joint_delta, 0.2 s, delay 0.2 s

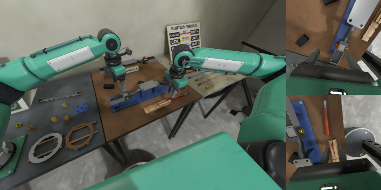R joints 105 66 -93 130 -80 94 -34, 426 -288 904, 1 -1 -100, -99 -14 -1, 28. L joints 96 13 -80 94 96 -101 11, 539 -35 948, 0 0 -100, -94 -33 0, 90. Torso joints 481. Head -19 46. Camera 131 -28 1273, 66 -22 -72, -32 -95 0

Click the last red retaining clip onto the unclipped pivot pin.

R499502501501501495504500 L512520494503510502568502
